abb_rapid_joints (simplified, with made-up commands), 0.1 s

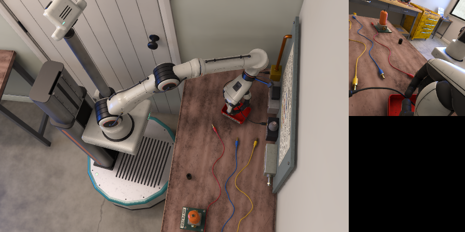R joints -30 53 51 -75 139 115, 642 209 65, 17 -17 -97, -70 -72 0, 0, tips 24 53 154, 26 78 156, 9 61 95, -14 60 83, -30 57 76. Torso joints 458. Base. Camera 727 -517 1739, -21 34 -92, 95 29 -11
MoveAbsJ [-30.4,53.1,51.5,-74.8,139.4,115.1], v10, fine, tool0;
g_MoveTo 0.0;
Set_thumb [24.5,53.2,153.8];
Set_index [26.1,78.3,155.9];
Set_middle [9.2,61.5,95.2];
Set_ring [-13.9,59.9,82.7];
Set_little [-30.2,57.4,75.5];
Set_torso [458.3];
Set_base [0.0,0.0,0.0];

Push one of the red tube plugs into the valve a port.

g_MoveTo 12.0;
Set_thumb [24.5,42.2,154.8];
Set_index [24.1,91.3,156.9];
Set_middle [9.2,61.5,100.2];
Set_ring [-13.9,57.8,88.7];
Set_little [-29.6,56.6,80.4];
Set_base [-0.1,-0.1,0.0];
